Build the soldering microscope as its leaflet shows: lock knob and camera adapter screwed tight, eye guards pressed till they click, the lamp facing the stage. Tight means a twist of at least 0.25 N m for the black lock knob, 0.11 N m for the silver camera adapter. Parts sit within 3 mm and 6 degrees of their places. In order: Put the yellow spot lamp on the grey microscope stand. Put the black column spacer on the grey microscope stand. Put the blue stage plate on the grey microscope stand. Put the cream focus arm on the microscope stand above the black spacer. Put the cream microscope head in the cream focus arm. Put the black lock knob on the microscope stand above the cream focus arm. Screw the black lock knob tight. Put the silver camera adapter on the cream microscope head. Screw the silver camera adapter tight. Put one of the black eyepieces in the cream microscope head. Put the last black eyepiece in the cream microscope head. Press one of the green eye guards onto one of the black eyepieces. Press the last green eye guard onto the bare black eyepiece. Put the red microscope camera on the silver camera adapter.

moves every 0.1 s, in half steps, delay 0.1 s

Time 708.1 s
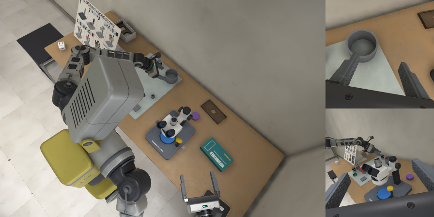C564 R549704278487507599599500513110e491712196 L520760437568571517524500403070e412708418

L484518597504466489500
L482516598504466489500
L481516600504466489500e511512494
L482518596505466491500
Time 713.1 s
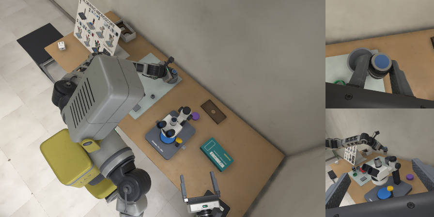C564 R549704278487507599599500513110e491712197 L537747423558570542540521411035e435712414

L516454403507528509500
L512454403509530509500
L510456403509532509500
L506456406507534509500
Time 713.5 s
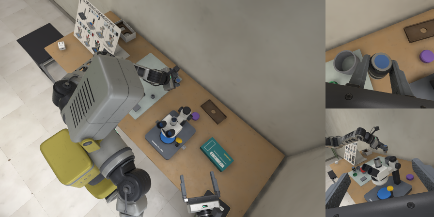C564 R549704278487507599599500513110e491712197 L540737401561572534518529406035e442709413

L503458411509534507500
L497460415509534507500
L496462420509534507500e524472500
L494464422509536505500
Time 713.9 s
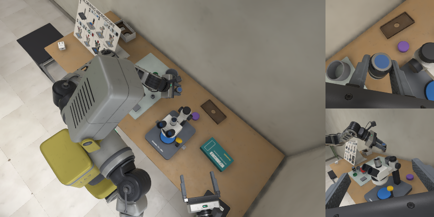C564 R549704278487507599599500513110e491712197 L539728382565573522491536407035e448703413

L491466425509536503500
L489466427509534503500
L487466429509534503500
L487468429508536501500
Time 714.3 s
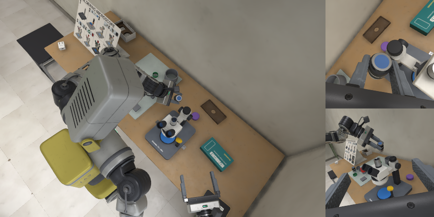C564 R549704278487507599599500513110e491712197 L537720366567573509466542416035e452699412

L486470431506536501500
L484472434506536501500
L482476436508536501500
L481484438508536499500
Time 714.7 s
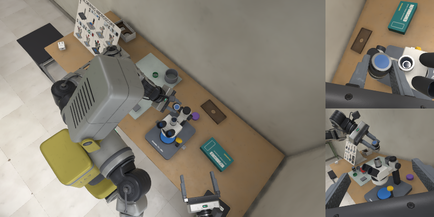C564 R549704278487507599599500513110e491712197 L533714351567574495444546431035e457695410

L479494440506536497500
L477504443506534497500
L477510443508534497500
L475516443506536497500
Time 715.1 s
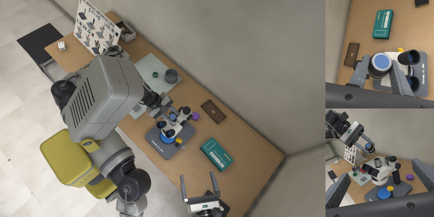C564 R549704278487507599599500513110e491712197 L528714338566573481429551451035e459695409

L474520445506536497500
L474524447506536497500
L474524447506536497500
L477524451506534497500
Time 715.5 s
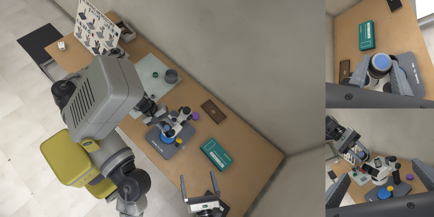C564 R549704278487507599599500513110e491712197 L522720326560573467420554474035e460697408

L479526457504530497500
L490526475502522498500
L501524492502512498500
L502516502
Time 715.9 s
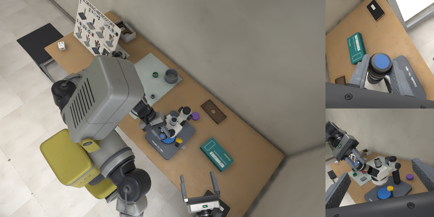C564 R549704278487507599599500513110e491712197 L520725320555572458418556490035e460700407

L500506502500502500500
L500500500
hold
L500498500
hold
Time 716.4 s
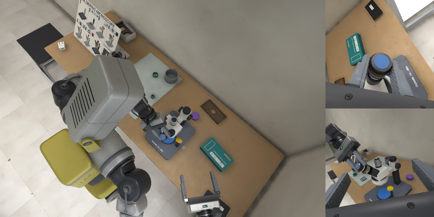C564 R549704278487507599599500513110e491712197 L520726320555573458418556490035e459701407

L500498500
hold
L500498500
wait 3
L505508503
L507516507
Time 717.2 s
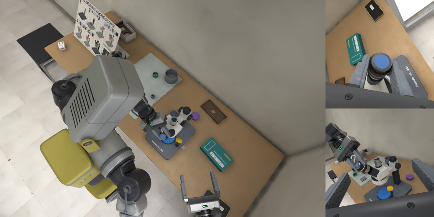C564 R549704278487507599599500513110e491712197 L520726320555572458418556490035e459701407

L507518509
L509516509
L511514508
L511514508
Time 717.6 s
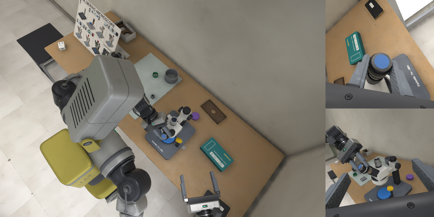C564 R549704278487507599599500513110e491712197 L522729322555573458418556490035e458703407

L511514506
L511512504
L506506501
hold
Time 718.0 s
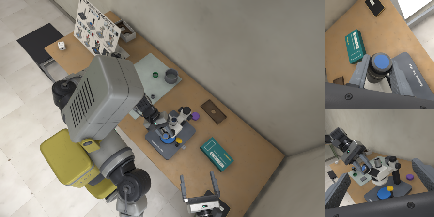C564 R549704278487507599599500513110e491712197 L524732323554573458418556490035e457704407

hold
L504504499498500500519
hold
hold
L500500500500500500500
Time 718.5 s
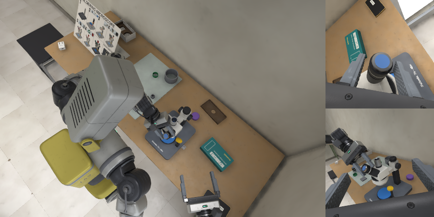C564 R549704278487507599599500513110e491712197 L525733323554572458418556490054e457704407

hold
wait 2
L487482496
L477464495
L477448509498496500500
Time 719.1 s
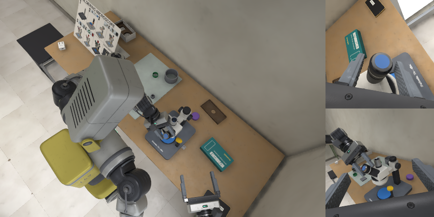C564 R549704278487507599599500513110e491712197 L524731323554572458418556490054e457704407

L484440529494492503500e481464523
L505448560488486504500e460468532
L525464585484480504500
L533484600482476503500
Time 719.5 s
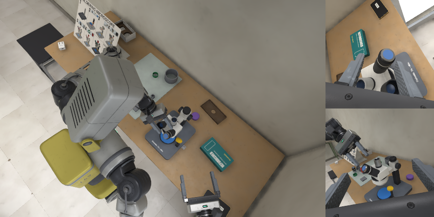C564 R549704278487507599599500513110e491712197 L522718332557571458418553479054e449696414

L532504604482474503516
L526524603484472500500
L521540600484472500500
L517548599484470500500
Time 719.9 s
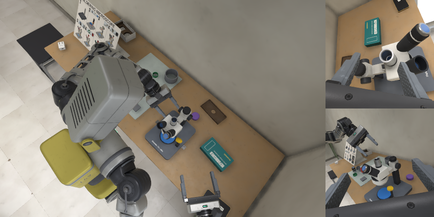C564 R549704278487507599599500513110e491712197 L528719352563567460423549459070e438700417

L514550597484470498500
L508552594484468498500
L502552593484466498500
L495546588485466496500
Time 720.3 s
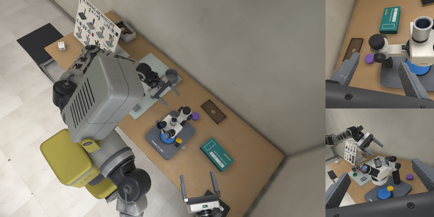C564 R549704278487507599599500513110e491712197 L531732376573561469437541434070e422707418

L488544585485466496500
L482542580488464498500
L475538575488464498500e452508493
L470534569487464496500e450508491
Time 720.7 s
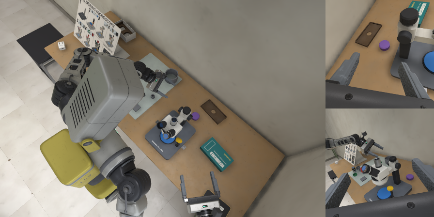C564 R549704278487507599599500513110e491712197 L528741394580557483458534416070e411710417

L463534564489464496500e450510489
L456532557490464498500e449512485
L451528554490464498500
L447526550490464498500
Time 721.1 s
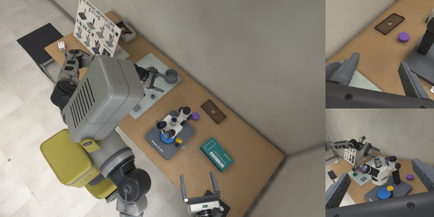C564 R549704278487507599599500513110e491712197 L520748407584554499481527406070e403712415

L440526545490464498500
L431524541491464497500
L427524537491464497500
L431520528492468499500
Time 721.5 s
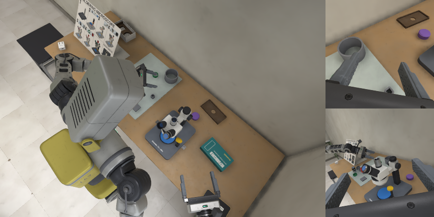C564 R549704278487507599599500513110e491712197 L505754418582553520511519403070e387714408

L440516519492474499500e453502473
L442514517494476499500e453524454
L435516514494474499500e450542433
L429516513492474499500e450546421
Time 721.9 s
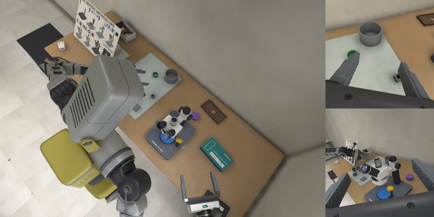C564 R549704278487507599599500513110e491712197 L491757422577554533531514406070e376718398

L423516512492472501500e450544408
L406518508492468501500e447540391
L394518506490466499500e446528381
L387520501490466499500e453516378
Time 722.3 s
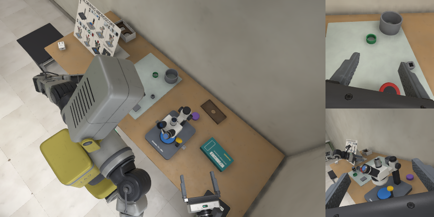C564 R549704278487507599599500513110e491712197 L472761425568557546551507415070e364725376

L389520498490466501500e466514370
L394522496490468501500e484514369
L412526495492474499500e501516387
L449532499494484499500e515522423
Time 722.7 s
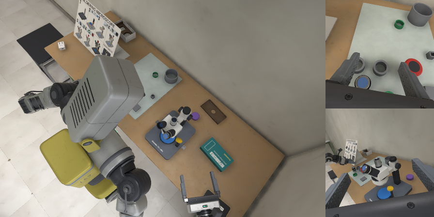C564 R549704278487507599599500513110e491712197 L448765424556561557570502429070e359727349

L482532503e520524461
L496518503500498500500e514514484
hold
hold
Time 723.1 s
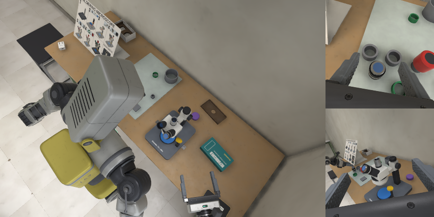C564 R549704278487507599599500513110e491712197 L444770425553561558574500433070e362730344

hold
hold
L504518499e513514492
L506536501e526526484
L507548505498500500500e537534478
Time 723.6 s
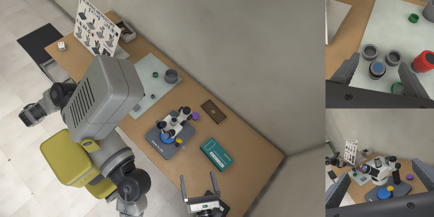C564 R549704278487507599599500513110e491712197 L444773425553561558574500433070e364733342

L507552505e541534478
L507544505e534526485
L505530503e521518491
L502516502e510510497
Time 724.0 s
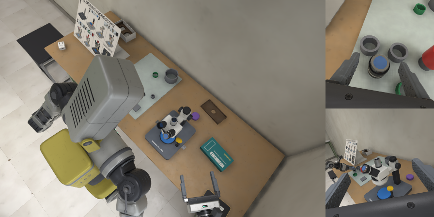C564 R549704278487507599599500513110e491712197 L446782426553562558574500433070e372739339

Le502502500
hold
L500500500500500500460
L500500500500500500460
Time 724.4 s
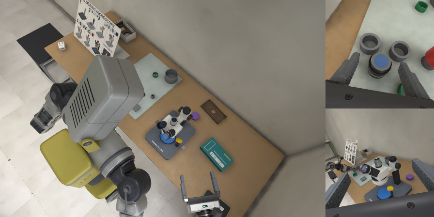C564 R549704278487507599599500513110e491712197 L446784426553562558574500433070e372739339

L500500500500500500460
L500500500500500500465
L500498500
L500486500
L500472500
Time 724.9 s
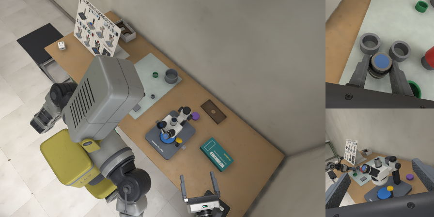C564 R549704278487507599599500513110e491712197 L446783426553562558574500433035e372739338

L500460500
L500452500
L500456500
L500468500
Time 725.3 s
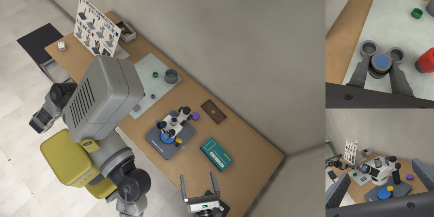C564 R549704278487507599599500513110e491712197 L446776426553562558574500433035e371738338

L500484500
L500494500
hold
hold
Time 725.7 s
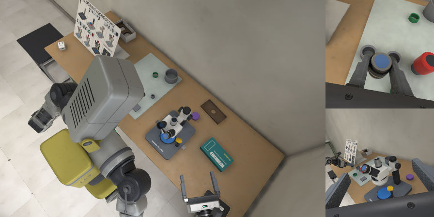C564 R549704278487507599599500513110e491712197 L446771426553562558574500433035e370738339

hold
hold
L500500502
L500502502
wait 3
L520492501500506502500
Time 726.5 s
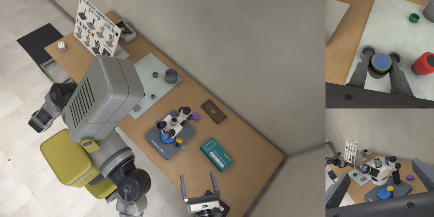C564 R549704278487507599599500513110e491712197 L446772426553562558574500433035e370738339

L543482502501512504500
L567474502501520506500
L585468501501526508500
L595464500501530508500
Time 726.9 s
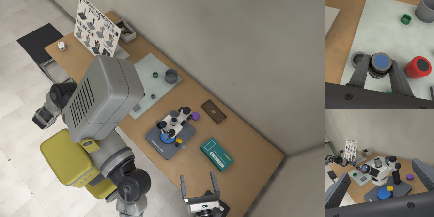C564 R549704278487507599599500513110e491712197 L457767426557563552566503425035e375742351

L599464499501534508500
L601466497501536510500
L598466491503536510500
L593468488503534510500
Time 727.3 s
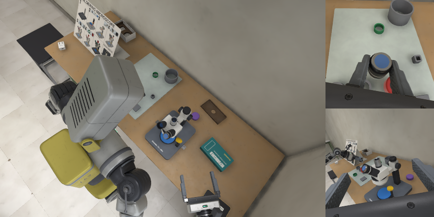C564 R549704278487507599599500513110e491712197 L479760426564567537544508411035e386744374

L587472485505534509500
L580472480505536509500
L575470477505536507500
L571470473507536507500
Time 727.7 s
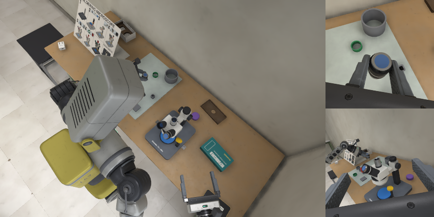C564 R549704278487507599599500513110e491712197 L498753422567571523518514403035e400741389

L566472470507536507500
L560472467507534507500
L555470461509534505500
L548470458509536505500
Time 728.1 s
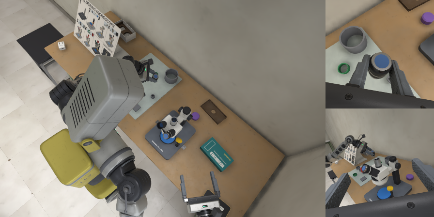C564 R549704278487507599599500513110e491712197 L512747415566574509490520403035e413738397

L542472455509536505500
L537472452509534505500e548488513
L533472449509534503500e548488509
L526470446510536502500e542486508
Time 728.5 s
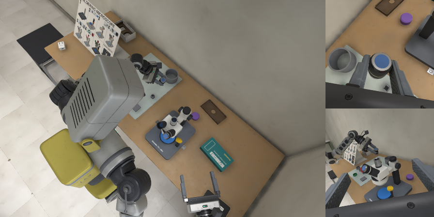C564 R549704278487507599599500513110e491712197 L521741405564576496464526410035e424734400

L520470442510536502500
L515470437510534501500
L511472436510534501500
L506472430510536501500
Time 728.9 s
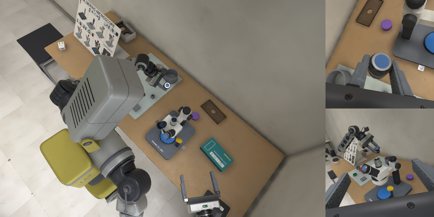C564 R549704278487507599599500513110e491712197 L525735392561578486441533426035e432731402

L501470427510536501500
L495470424510534499500
L490472421510534497500
L484472418510536497500e531496491
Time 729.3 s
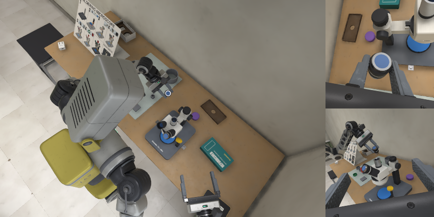C564 R549704278487507599599500513110e491712197 L525728375556579477424538447035e439728402

L479470412510536497500
L475470411510534497500
L470472407510534497500
L465476404507536495500e536484495
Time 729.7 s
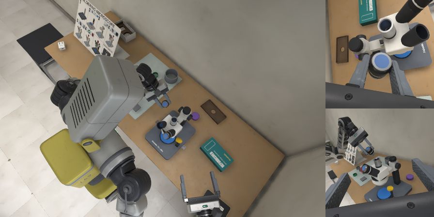C564 R549704278487507599599500513110e491712197 L520722356551580468414544472035e447726400

L461486403507534495500e530480500
L460504407507532495500
L464520418505528495500
L478528451503518495500
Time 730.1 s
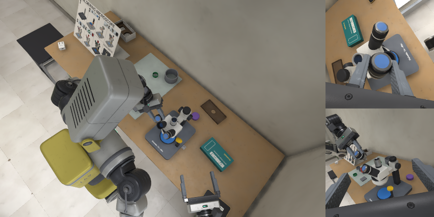C564 R549704278487507599599500513110e491712197 L511721335545580461412548497035e452725398

L495528481502510498500
L501518496
L502506500500502500500
hold
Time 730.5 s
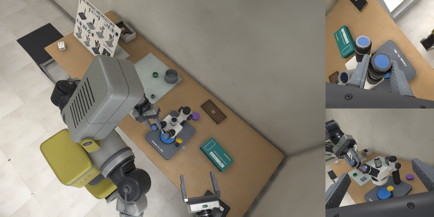C564 R549704278487507599599500513110e491712197 L510726331544580459413550504035e451727397

hold
L503506506
L505514509
L507516509
